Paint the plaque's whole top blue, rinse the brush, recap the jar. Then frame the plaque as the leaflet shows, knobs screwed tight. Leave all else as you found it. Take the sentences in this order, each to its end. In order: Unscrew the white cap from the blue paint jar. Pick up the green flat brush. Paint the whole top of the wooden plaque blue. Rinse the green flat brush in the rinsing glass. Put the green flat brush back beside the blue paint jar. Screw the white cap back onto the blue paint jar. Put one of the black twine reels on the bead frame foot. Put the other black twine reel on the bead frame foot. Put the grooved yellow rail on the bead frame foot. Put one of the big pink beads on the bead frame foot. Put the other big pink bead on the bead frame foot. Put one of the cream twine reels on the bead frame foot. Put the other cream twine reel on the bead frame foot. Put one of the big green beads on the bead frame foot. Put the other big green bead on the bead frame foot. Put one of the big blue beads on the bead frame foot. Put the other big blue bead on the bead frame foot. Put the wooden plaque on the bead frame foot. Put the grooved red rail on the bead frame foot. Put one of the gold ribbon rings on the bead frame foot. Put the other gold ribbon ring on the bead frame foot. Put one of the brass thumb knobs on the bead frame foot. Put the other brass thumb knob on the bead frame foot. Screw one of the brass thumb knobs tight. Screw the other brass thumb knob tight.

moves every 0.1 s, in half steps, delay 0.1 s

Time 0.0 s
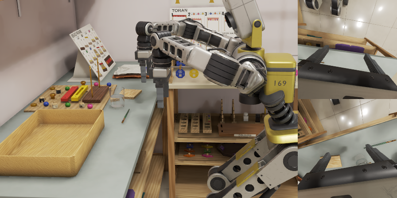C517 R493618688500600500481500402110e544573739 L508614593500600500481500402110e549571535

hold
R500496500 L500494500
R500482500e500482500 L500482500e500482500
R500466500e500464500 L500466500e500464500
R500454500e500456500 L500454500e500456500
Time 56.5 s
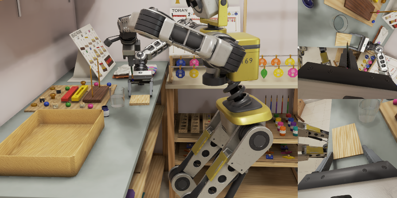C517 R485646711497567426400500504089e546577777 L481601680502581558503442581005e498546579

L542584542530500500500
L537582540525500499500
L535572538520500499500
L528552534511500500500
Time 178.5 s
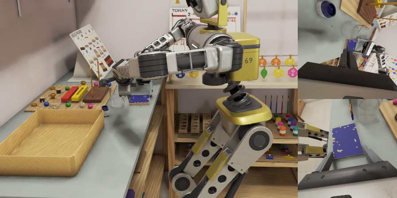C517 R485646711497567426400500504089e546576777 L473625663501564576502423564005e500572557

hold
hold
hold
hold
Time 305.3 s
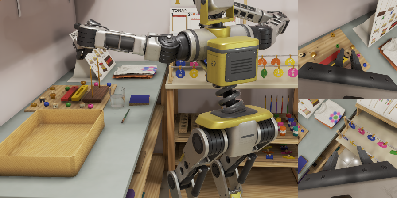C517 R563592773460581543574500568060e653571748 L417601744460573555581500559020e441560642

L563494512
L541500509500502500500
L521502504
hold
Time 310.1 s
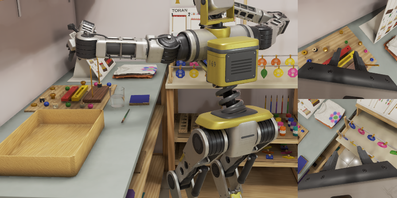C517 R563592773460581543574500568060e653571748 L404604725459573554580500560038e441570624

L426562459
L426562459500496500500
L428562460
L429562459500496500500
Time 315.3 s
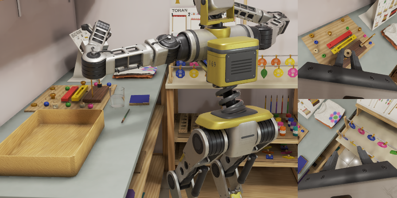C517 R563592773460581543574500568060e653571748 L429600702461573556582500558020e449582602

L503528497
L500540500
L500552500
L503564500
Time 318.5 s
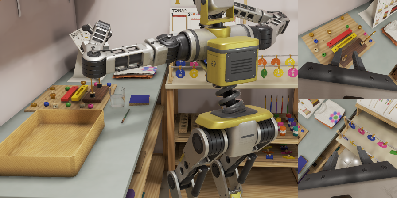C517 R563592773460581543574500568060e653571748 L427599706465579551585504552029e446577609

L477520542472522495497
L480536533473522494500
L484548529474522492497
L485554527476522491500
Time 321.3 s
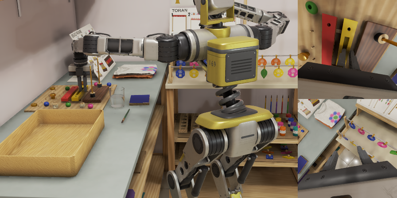C517 R563592773460581543574500568060e653571748 L416641725500600500600500491008e442573660

hold
hold
hold
L501480501
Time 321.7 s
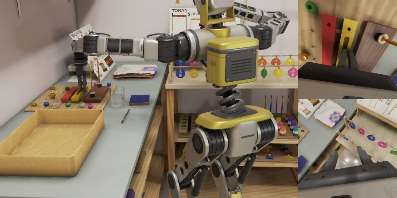C517 R563592773460581543574500568060e653571748 L416641725500600500600500491008e442573660

L503458500
L510432498
L517412497
L524402495
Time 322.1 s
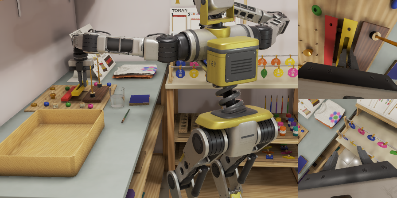C517 R563592773460581543574500568060e653571748 L417629725500600500600500491008e442568657

L528400496500502500500e503458491
L528402496e505458494
L528408496
L523428496
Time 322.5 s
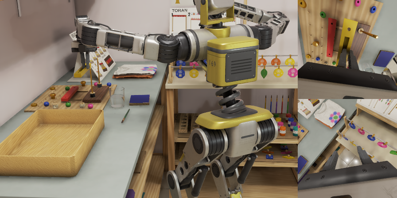C517 R563592773460581543574500568060e653571748 L423607724500600500600500491008e443560655

L515452498
L507476501
hold
hold
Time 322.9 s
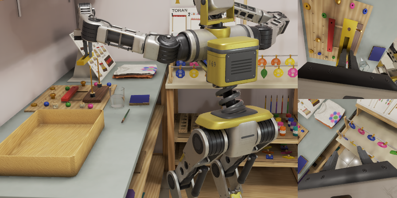C517 R563592773460581543574500568060e653571748 L426598724500600500600500491008e443557655

hold
hold
L518502498
L537504496
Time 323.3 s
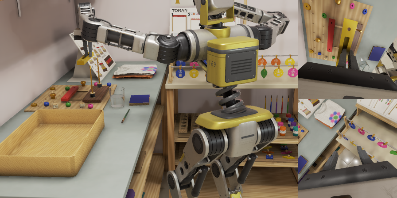C517 R563592773460581543574500568060e653571748 L427598724500600500600500491008e443557655

L542504496
L538504497
L523504499499500499500
hold
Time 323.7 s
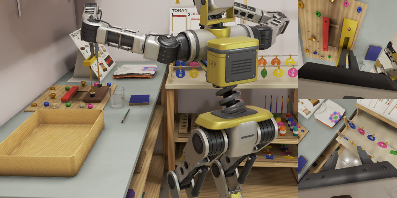C517 R563592773460581543574500568060e653571748 L435599723500600500600500490008e443558653

L500508500
L500514500
L500520500
L500526500
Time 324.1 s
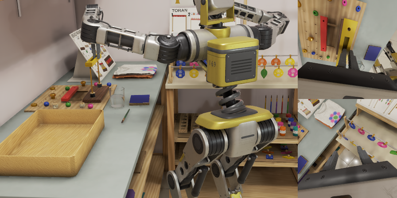C517 R563592773460581543574500568060e653571748 L435602723500600500600500490008e442559653

L500542500
L500556500
L500564500
L500568500e497514494
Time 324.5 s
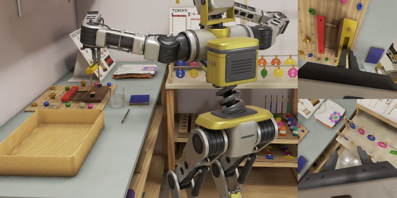C517 R563592773460581543574500568060e653571748 L435612723500600499600500490008e441563652

L500568500
L500564500
L500554500
L500538500
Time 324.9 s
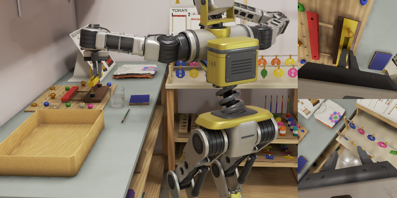C517 R563592773460581543574500568060e653571748 L435627723500600499600500490008e441567652

L500526500
L500518500
L500508500
hold
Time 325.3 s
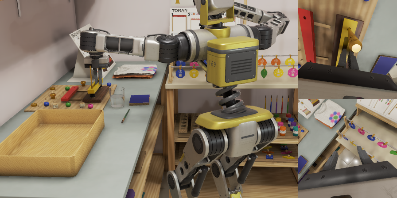C517 R563592773460581543574500568060e653571748 L435632723500600500600500491008e441568652

hold
L500500500500500500510
L500500500500500500505
hold
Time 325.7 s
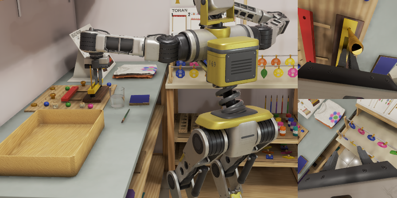C517 R563592773460581543574500568060e653571748 L435632723500600500600500490013e441568652

hold
hold
hold
L500482500
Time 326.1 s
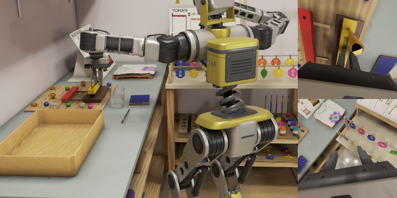C517 R563592773460581543574500568060e653571748 L435632723500600500600500490013e441568652

L500460500
L500432500
L500410500
L500398500
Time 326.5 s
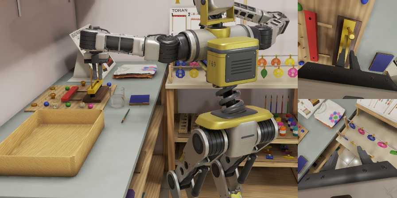C517 R563592773460581543574500568060e653571748 L435621723500600500600500491013e441564651

L504398501500500500507
L520418505510494501500
L539444511520488502509e501480476
L550466517526486502500
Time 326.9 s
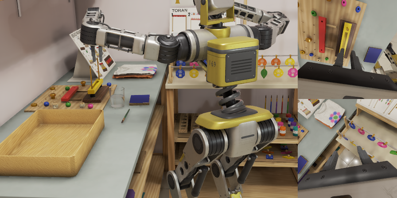C517 R563592773460581543574500568060e653571748 L438601724499600506600501494030e442558649

L556480519531484502509
L559486519533482503500
L559486519533482503509
L559484519531482502500
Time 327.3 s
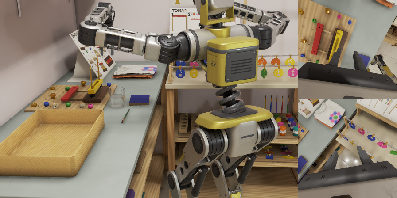C517 R563592773460581543574500568060e653571748 L451596728495596528600504507048e441559643

L557484518531482502509
L554486518531482502500
L550486517528484502503
L540488513523488502500
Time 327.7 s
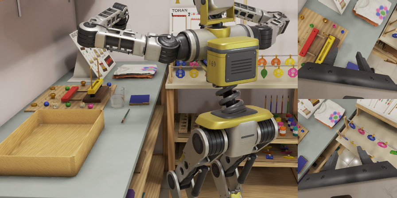C517 R563592773460581543574500568060e653571748 L463593732487586549598502522060e441560641

L527492509516492501500
L514496505508496500500
L504500501
hold
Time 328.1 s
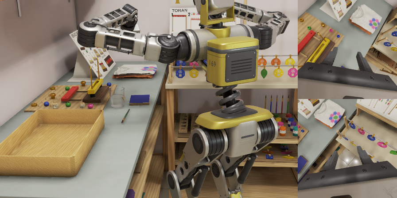C517 R563592773460581543574500568060e653571748 L469591734484581557596500527060e441559641

hold
B500500497
B500500487
B500500472
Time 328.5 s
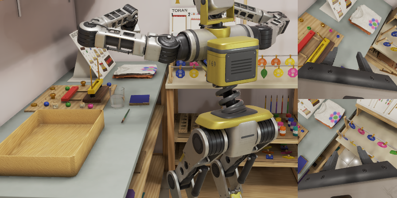C517 R564592773461581544574500567060e655571746 L469591735485581557597500526060e441559643

L501500501 B500500457
R503500500 B500500446
R503500500 L501500501e503490500 B500500438
L501500501e503490500 B500500432
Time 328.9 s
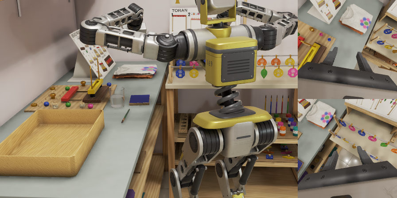C517 R582592773467581549583500556060e669571731 L482592748493581558599500512060e442559664

Le501498501 B500500430
B500500431
B500500435
B500500441
